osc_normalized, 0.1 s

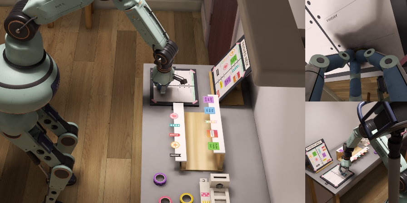R 504 -22 27, -1 25 -97, -84 -52 -13, 2, tips 0 -10 146, 7 3 145, -8 3 146. Base. Camera 421 -1556 1467, 2 71 -70, 100 0 4

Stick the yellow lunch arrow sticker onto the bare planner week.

[-0.005, 0.002, -0.002, 0.006, 0.009, 0.027, 0.90, 0.000, 0.000, 0.000, 0.000, 0.000, 0.000, 0.000, 0.000, 0.000, 0.000, 0.000, 0.000]
